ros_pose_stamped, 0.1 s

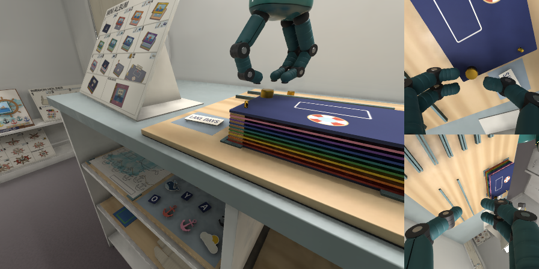R 517 -361 1016, -6 59 -80, -73 52 44, 27, tips 0 -23 145, 12 22 146, -12 21 146. L 476 -18 859, 0 -1 -100, -58 81 -1, 30, tips 0 24 130, 12 -24 131, -12 -23 131. Base. Head 13 25. Camera 180 21 897, 88 21 -42, 23 -97 0
right_pose: {position: {x: 0.5170, y: -0.3609, z: 1.0164}, orientation: {x: -0.386, y: 0.867, z: 0.299, w: 0.098}}
right_gripper: {position: 0.0272}
right_thumb: {thumb_x: 0.0000, thumb_y: -0.0228, thumb_z: 0.1453}
right_index: {index_x: 0.0115, index_y: 0.0216, index_z: 0.1464}
right_middle: {middle_x: -0.0115, middle_y: 0.0214, middle_z: 0.1462}
left_pose: {position: {x: 0.4759, y: -0.0179, z: 0.8586}, orientation: {x: -0.304, y: 0.953, z: -0.004, w: 0.000}}
left_gripper: {position: 0.0304}
left_thumb: {thumb_x: 0.0000, thumb_y: 0.0241, thumb_z: 0.1298}
left_index: {index_x: 0.0115, index_y: -0.0235, index_z: 0.1308}
left_middle: {middle_x: -0.0115, middle_y: -0.0233, middle_z: 0.1306}
base: {forward: 0.0000, left: 0.0000, turn_left: 0.000}
head: {pan: 0.232, tilt: 0.434}

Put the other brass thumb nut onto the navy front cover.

right_pose: {position: {x: 0.5168, y: -0.3609, z: 1.0164}, orientation: {x: -0.386, y: 0.867, z: 0.299, w: 0.098}}
right_gripper: {position: 0.0268}
right_thumb: {thumb_x: 0.0000, thumb_y: -0.0229, thumb_z: 0.1450}
right_index: {index_x: 0.0115, index_y: 0.0217, index_z: 0.1463}
right_middle: {middle_x: -0.0115, middle_y: 0.0215, middle_z: 0.1462}
left_pose: {position: {x: 0.4760, y: -0.0179, z: 0.8769}, orientation: {x: -0.305, y: 0.952, z: -0.003, w: 0.000}}
left_thumb: {thumb_x: 0.0000, thumb_y: 0.0240, thumb_z: 0.1299}
left_index: {index_x: 0.0115, index_y: -0.0236, index_z: 0.1307}
left_middle: {middle_x: -0.0115, middle_y: -0.0237, middle_z: 0.1307}
